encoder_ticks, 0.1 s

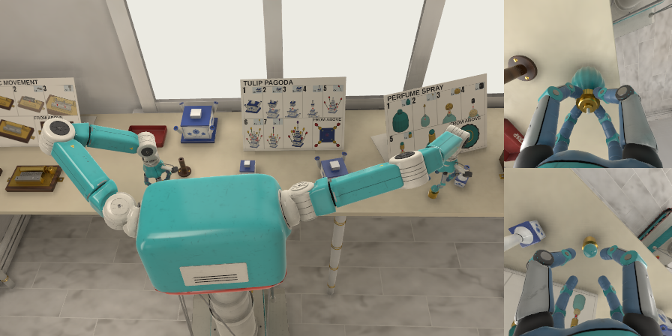R joints 62 107 -96 56 128 -70 -125, 270 -793 96, 2 1 -100, 18 98 1, 51, tips 0 -32 123, 32 0 123, 0 32 123, -32 0 123. L joints 112 68 -114 131 -84 58 -79, 351 236 87, -1 0 -100, -91 -41 1, 25, tips 0 19 121, 19 0 121, 0 -19 121, -19 0 121. Torso joints 339. Base. Camera -752 -167 1431, 65 3 -76, -4 -100 -7
2756,3260,954,2682,3510,1246,628,51,0,-32,123,32,0,123,0,32,123,-32,0,123,3320,2826,748,3541,1094,2712,1148,25,0,19,121,19,0,121,0,-19,121,-19,0,121,339,0,0,2048

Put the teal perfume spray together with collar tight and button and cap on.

2760,3260,957,2681,3506,1242,630,51,0,-32,123,33,0,123,0,33,123,-33,0,123,3309,2816,740,3538,1076,2701,988,11,0,-9,101,-21,0,87,0,20,88,20,0,88,338,0,0,2048
